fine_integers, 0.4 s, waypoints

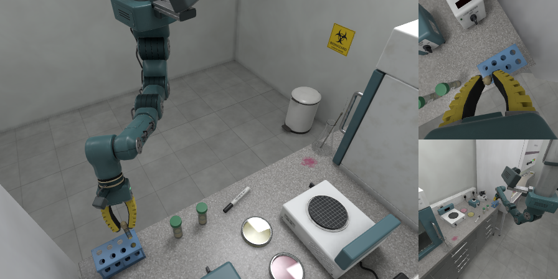R 443 -435 1044, 38 -19 -91, -44 -90 0, 21. Base. Camera 882 -495 1739, -54 47 -70, 67 75 -2
44305,-43520,104397,28943,-6776,6378,2054,0,0,0

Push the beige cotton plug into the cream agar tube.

44170,-43456,104803,28931,-6773,6398,3632,1,5,0
